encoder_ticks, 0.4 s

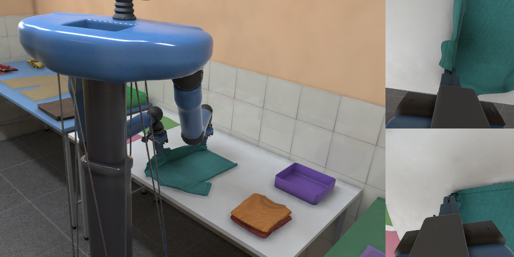R joints -7 24 70 3 -74 35, 655 -132 56, 34 9 -94, -43 -87 -24, 3. L joints -37 -4 115 -5 -100 9, 381 10 87, 19 -4 -98, -45 -89 -5, 4. Torso joints 708. Base. Camera -1140 -636 953, 87 28 -40, 32 -94 5
1965,2325,2845,2079,1208,2451,3,1624,2005,3351,1993,909,2148,4,708,0,0,2048

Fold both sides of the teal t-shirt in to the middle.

2000,2293,2886,2124,1215,2418,1,1548,2017,3327,1964,912,2218,2,708,0,0,2048
